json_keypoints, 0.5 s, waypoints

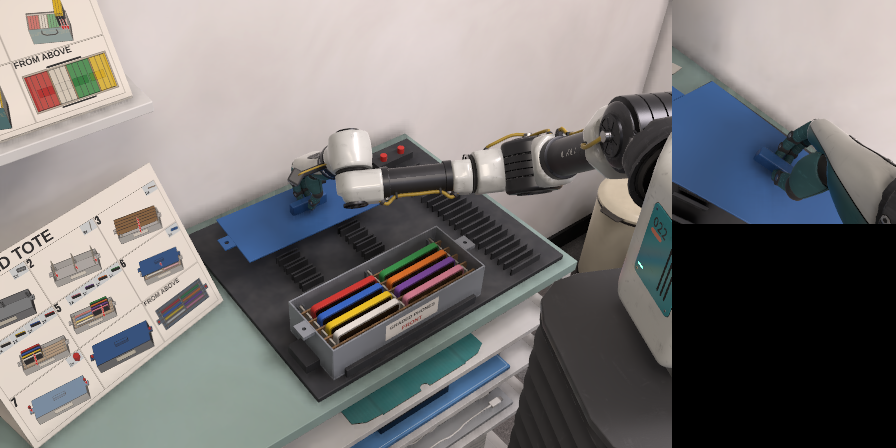R 408 -620 112, 4 -7 -100, 43 -90 8, 10, tips 16 34 124, 24 60 125, 6 59 125, -10 42 56, -22 42 51. Base. Camera 532 561 1106, -11 -74 -67, -99 16 -1
{"arm": {"points": [403.8, -610.8, 231.2, 401.8, -606.1, 110.3, 414.9, -633.3, 112.9], "thumb": [15.8, 34.1, 123.8], "index": [23.7, 59.6, 124.9], "middle": [5.8, 59.1, 125.3], "ring": [-10.4, 42.4, 55.9], "little": [-22.0, 41.8, 50.9]}, "base": [0.0, 0.0, 0.000]}

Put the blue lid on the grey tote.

{"arm": {"points": [343.9, -490.9, 271.3, 342.4, -489.5, 150.9, 351.2, -507.4, 152.3], "thumb": [17.2, 59.5, 113.6], "index": [22.0, 48.2, 120.8], "middle": [5.2, 46.4, 119.4], "ring": [-10.8, 43.6, 55.5], "little": [-21.6, 41.8, 50.8]}, "base": [0.8, -0.1, 0.000]}
